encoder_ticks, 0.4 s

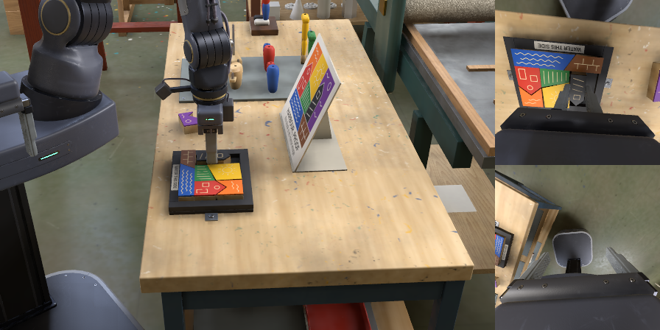R joints -27 20 1 112 -21 60 41, 367 -85 228, 0 0 -100, 0 -100 0, 110. L joints 25 24 -5 129 -43 23 -114, 308 340 49, 0 0 -100, -83 56 0, 28. Torso joints 540. Base. Camera 1234 -276 743, -67 51 -55, 61 79 0
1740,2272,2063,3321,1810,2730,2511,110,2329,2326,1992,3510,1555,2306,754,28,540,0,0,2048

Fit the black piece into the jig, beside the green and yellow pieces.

1740,2272,2063,3321,1810,2731,2511,110,2319,2340,1983,3511,1544,2294,772,68,540,0,0,2048
